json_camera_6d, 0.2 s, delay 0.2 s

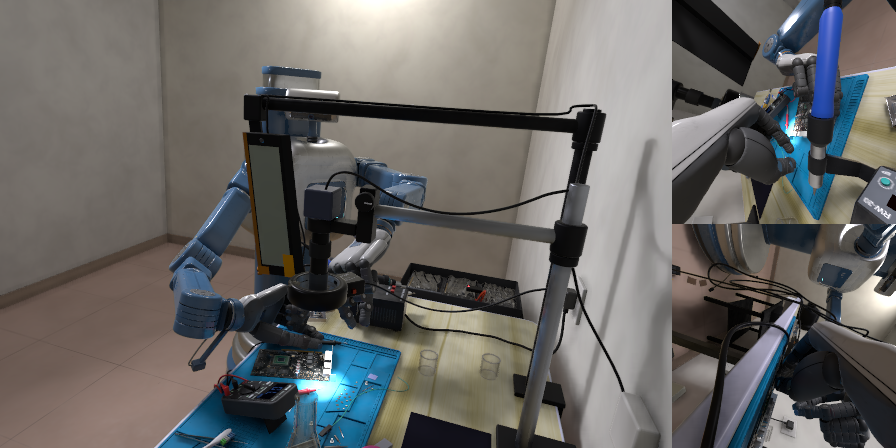R -49 261 993, 89 44 9, 5 -29 96, 0, tips 21 58 176, 22 87 179, 9 62 106, -14 57 94, -30 55 85. L 47 204 957, 12 98 -13, 75 0 66, 0, tips 21 -49 177, 30 -77 178, 8 -57 91, -14 -53 84, -30 -53 77. Camera 539, 7 -96 -27
{"right": {"position": [-0.049, 0.261, 0.993], "rotation": [-0.450, 0.848, 0.280, 0.048, -0.290, 0.956], "gripper": 0.000, "thumb": [0.021, 0.058, 0.176], "index": [0.022, 0.087, 0.179], "middle": [0.009, 0.062, 0.106], "ring": [-0.014, 0.057, 0.094], "little": [-0.030, 0.055, 0.085]}, "left": {"position": [0.047, 0.204, 0.957], "rotation": [-0.653, 0.174, 0.737, 0.749, -0.002, 0.663], "gripper": 0.000, "thumb": [0.021, -0.049, 0.177], "index": [0.030, -0.077, 0.178], "middle": [0.008, -0.057, 0.091], "ring": [-0.014, -0.053, 0.084], "little": [-0.030, -0.053, 0.077]}}

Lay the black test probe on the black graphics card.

{"right": {"position": [-0.049, 0.258, 0.991], "rotation": [-0.452, 0.848, 0.276, 0.057, -0.282, 0.958], "gripper": 0.000, "thumb": [0.022, 0.068, 0.173], "index": [0.024, 0.070, 0.175], "middle": [0.009, 0.062, 0.099], "ring": [-0.014, 0.057, 0.088], "little": [-0.029, 0.056, 0.079]}, "left": {"position": [0.047, 0.204, 0.956], "rotation": [-0.653, 0.174, 0.737, 0.749, -0.002, 0.663], "gripper": 0.000, "thumb": [0.021, -0.049, 0.177], "index": [0.029, -0.078, 0.178], "middle": [0.008, -0.058, 0.091], "ring": [-0.014, -0.053, 0.084], "little": [-0.030, -0.053, 0.077]}}
